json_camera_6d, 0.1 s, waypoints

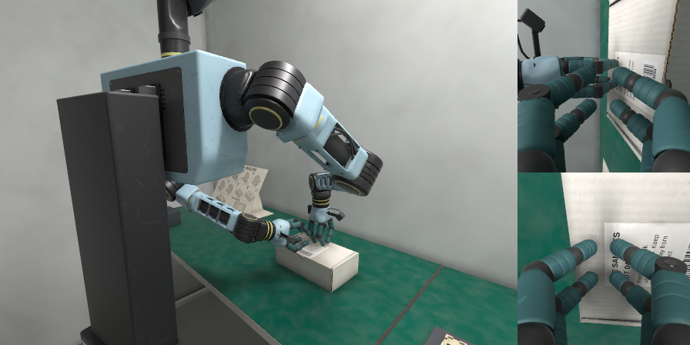R 229 246 960, 7 97 24, -74 21 -65, 11, tips 19 -14 131, 19 14 131, -19 13 132, -19 -14 131. L 147 214 876, 83 24 50, -25 97 -6, 14, tips 19 15 131, 19 -15 131, -19 -15 131, -19 14 131. Base. Camera 1337, -2 -98 -19
{"right": {"position": [0.229, 0.246, 0.960], "rotation": [0.674, 0.130, -0.727, -0.735, 0.208, -0.645], "gripper": 0.011, "thumb": [0.019, -0.014, 0.131], "index": [0.019, 0.014, 0.131], "middle": [-0.019, 0.013, 0.132], "ring": [-0.019, -0.014, 0.131]}, "left": {"position": [0.147, 0.214, 0.876], "rotation": [0.495, 0.077, -0.866, -0.247, 0.967, -0.055], "gripper": 0.014, "thumb": [0.019, 0.015, 0.131], "index": [0.019, -0.015, 0.131], "middle": [-0.019, -0.015, 0.131], "ring": [-0.019, 0.014, 0.131]}, "base": [0.000, 0.000, 0.000]}

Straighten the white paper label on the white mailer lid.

{"right": {"position": [0.232, 0.259, 0.960], "rotation": [0.668, 0.126, -0.734, -0.740, 0.223, -0.635], "gripper": 0.011, "thumb": [0.019, -0.014, 0.131], "index": [0.019, 0.014, 0.132], "middle": [-0.019, 0.013, 0.132], "ring": [-0.019, -0.013, 0.131]}, "left": {"position": [0.144, 0.213, 0.870], "rotation": [0.501, 0.080, -0.862, -0.258, 0.964, -0.061], "gripper": 0.014, "thumb": [0.019, 0.015, 0.131], "index": [0.019, -0.015, 0.131], "middle": [-0.019, -0.015, 0.131], "ring": [-0.019, 0.014, 0.130]}, "base": [0.000, -0.001, -0.001]}
